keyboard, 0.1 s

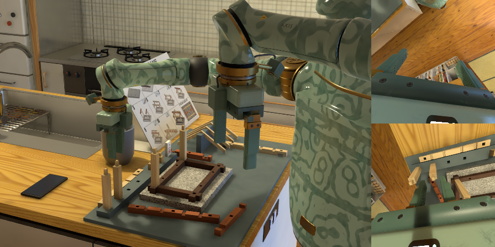R -183 559 1300, 0 100 0, 39 0 92, 31. L 87 353 837, 0 100 0, 35 0 -94, 110. Base. Camera 732, 0 34 94, 100 -1 0

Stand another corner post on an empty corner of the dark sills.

R> d1 f5 s1
